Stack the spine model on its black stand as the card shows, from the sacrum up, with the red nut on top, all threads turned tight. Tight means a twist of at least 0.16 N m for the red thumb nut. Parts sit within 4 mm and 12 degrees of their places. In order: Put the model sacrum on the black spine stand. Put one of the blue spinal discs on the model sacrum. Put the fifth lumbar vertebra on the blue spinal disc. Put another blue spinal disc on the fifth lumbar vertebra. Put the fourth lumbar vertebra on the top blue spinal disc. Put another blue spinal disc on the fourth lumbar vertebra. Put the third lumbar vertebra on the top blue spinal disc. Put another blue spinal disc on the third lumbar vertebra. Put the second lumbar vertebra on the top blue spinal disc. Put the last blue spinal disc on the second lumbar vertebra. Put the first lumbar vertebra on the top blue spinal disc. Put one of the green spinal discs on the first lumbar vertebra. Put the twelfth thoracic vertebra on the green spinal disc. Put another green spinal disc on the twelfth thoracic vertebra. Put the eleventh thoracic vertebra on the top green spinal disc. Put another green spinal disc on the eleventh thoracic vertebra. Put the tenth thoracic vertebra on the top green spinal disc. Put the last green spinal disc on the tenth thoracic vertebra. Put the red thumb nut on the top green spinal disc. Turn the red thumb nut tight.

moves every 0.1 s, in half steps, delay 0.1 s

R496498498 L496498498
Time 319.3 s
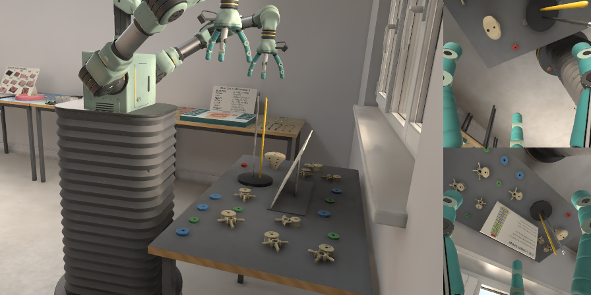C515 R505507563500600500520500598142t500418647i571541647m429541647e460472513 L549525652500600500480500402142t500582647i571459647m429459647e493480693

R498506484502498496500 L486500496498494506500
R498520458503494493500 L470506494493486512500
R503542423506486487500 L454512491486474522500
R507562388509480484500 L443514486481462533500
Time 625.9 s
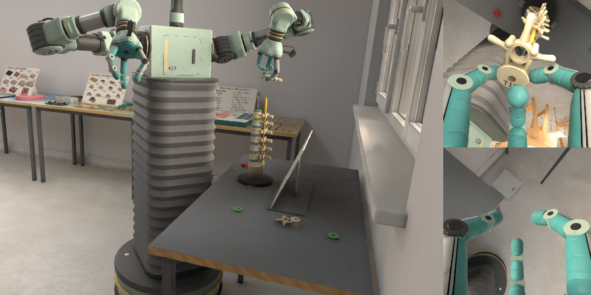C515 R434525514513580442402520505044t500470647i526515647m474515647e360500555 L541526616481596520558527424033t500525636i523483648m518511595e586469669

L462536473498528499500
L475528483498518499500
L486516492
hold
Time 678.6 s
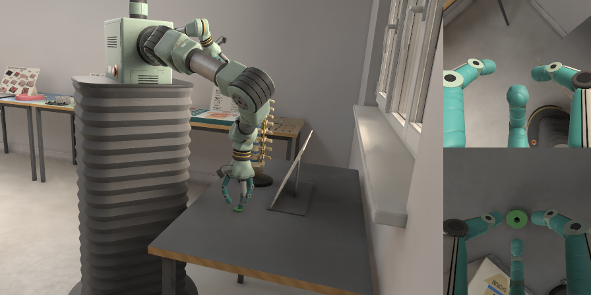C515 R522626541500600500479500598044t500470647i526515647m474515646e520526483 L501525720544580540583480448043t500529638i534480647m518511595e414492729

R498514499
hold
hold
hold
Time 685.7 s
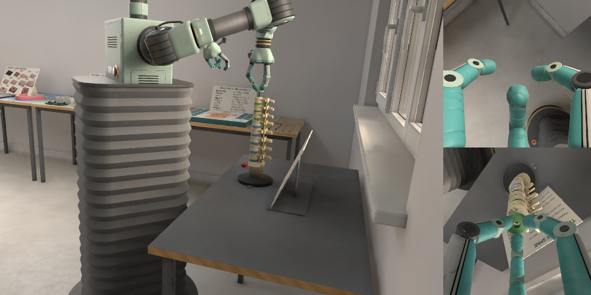C515 R540535619500600500600500493019t500484646i515508646m484510646e541469549 L500525720544580540583480448043t500529638i534480647m518511595e414492729

R499520497
R499520497
R499516497
hold
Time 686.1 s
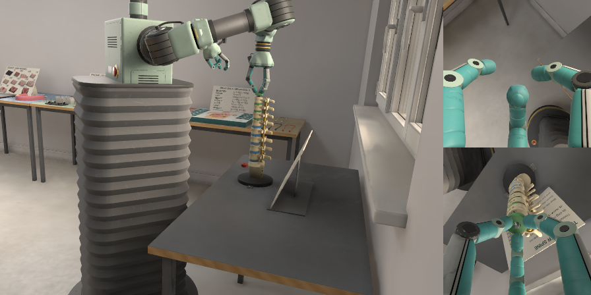C515 R540538620500600500600500493019t500484646i515508646m484509646e542471549 L500525720544580540583480448043t500529638i534480647m518511595e414492729

R497504497
hold
hold
hold
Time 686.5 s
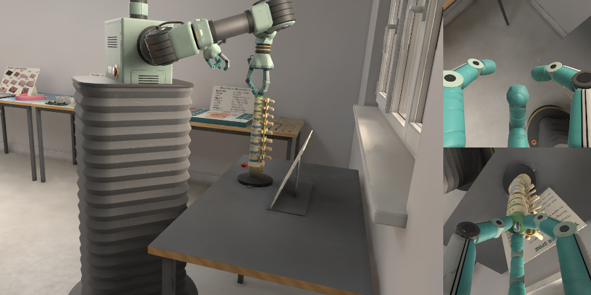C515 R540540620500600500600500493019t500484646i515508646m484509646e542472549 L500525720544580540583480448043t500529638i534480647m518511595e414492729

hold
Rt500499499i499500498m501500499
Rt500491500i505504500m495503500
Rt500487501i510507501m491505501
Rt500488501m491505501
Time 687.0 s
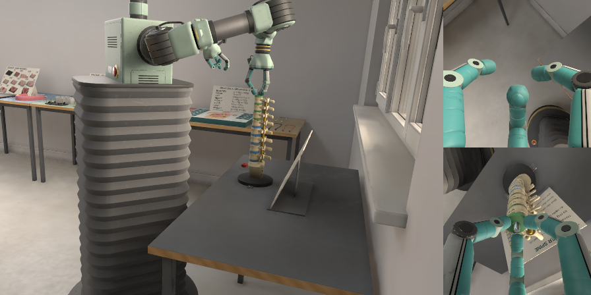C515 R540540620500600500600500493025t500480646i517510645m482511645e542472549 L500525720544580540583480448043t500529638i534480647m518511595e414492729

Ri507504501
hold
hold
hold
hold
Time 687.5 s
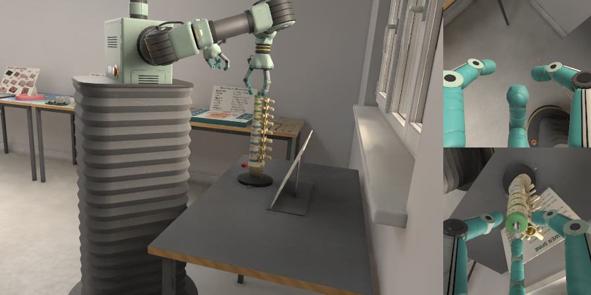C515 R540540620500600500600500493043t500470646i526515647m475515646e542472549 L500525720544580540583480448043t500529638i534480647m518511595e414492729

R499476497 L507512490498500504500t500535508i495503500m470482544
R500456496 L516530483495502507500t500531508m455473551
R505438489502492501500 L529556473491502511500t500525505
R509438478504480502500 L538572466489502515500t500509501i496502500
R519458460509462504500 L549594456485500520500t500506500
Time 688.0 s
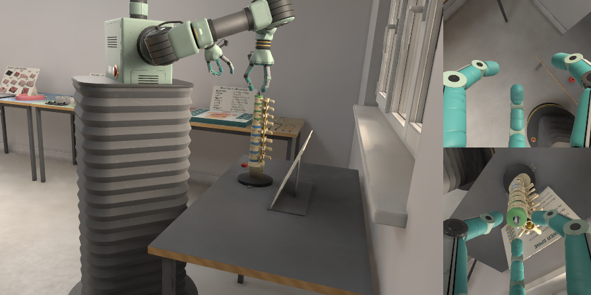C515 R541535619500600500600500494043t500470646i526515647m474515646e541469549 L503529718542582538583481448059t500558646i530483647m483490643e417494729

R528482445512444507500 L555610447482500523500t500509500m498499501
R535502434513432510500 L558624440481496524500t500500501i490506497m508505497
R535510432512428512500 L559628438479492524500t500496500i500501500m499500500
R534512436512428512500 L558628436480488522500t500482499i502499500
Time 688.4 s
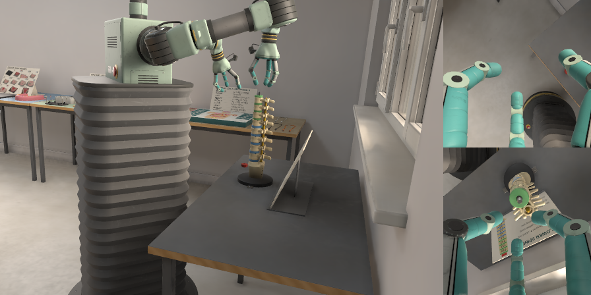C515 R544530612496600505598503522043t500470646i526515647m474515646e542472538 L511547711531590529585487450068t500566647i526485646m475485646e431500726

R530514439510428513500e512564453 L554626434481486520500t500484499
R528512440508426512500 L553624431481486518500t500486499
R527512442505426513500 L554622430482486516500t500488500
R527510442505426513500 L556622426483486514500t500488500
